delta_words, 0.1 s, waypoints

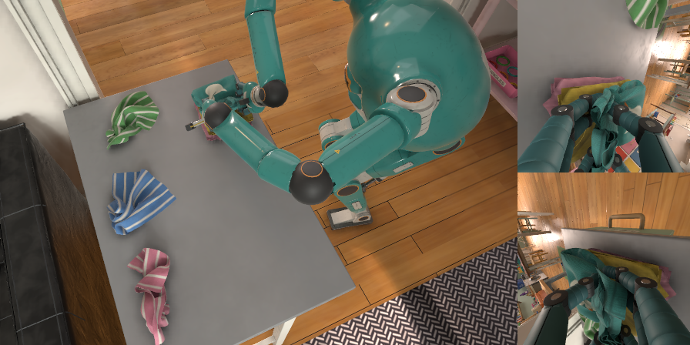R -41 974 811, -40 75 53, 34 65 -68, 0, tips 0 -10 146, 12 6 147, -12 7 148. L -129 976 755, -20 76 62, -36 -64 68, 0, tips 0 11 146, 12 -6 148, -12 -6 147. Base. Camera 1740, 2 87 50, 100 -2 0

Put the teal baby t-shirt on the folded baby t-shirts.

R right 4 up 1 near 7 ccw 1t500526485i500479489m500478488 L right 6 near 15 tipaway 0t500472483i500523488m500521488 B500500500
